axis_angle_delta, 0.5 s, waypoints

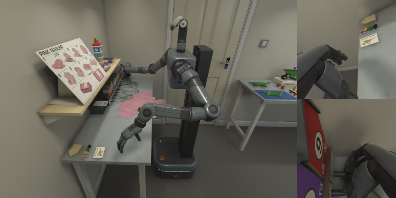R 600 -653 21, 50 7 -86, -40 -87 -30, 0, tips 16 37 107, 25 55 108, 6 44 66, -13 41 59. L 385 525 120, 0 1 -100, -88 -47 0, 96, tips 17 13 122, 29 -106 123, 6 -107 125, -18 -107 121. Base. Camera 275 1093 743, 1 -86 -51, -100 -1 0

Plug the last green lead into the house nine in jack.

right position: 2.0 0.8 0.2; rotation: -0.22 -0.48 0.85 0.4; gripper: 0.1; thumb: 0.3 0.9 -0.4; index: -0.1 -0.9 -0.5; middle: 0.0 0.0 0.0; ring: 0.0 0.0 0.0
left position: 0.1 0.1 -0.1; rotation: -0.28 -0.53 0.80 0.6
base: 0.0 0.0 -0.1
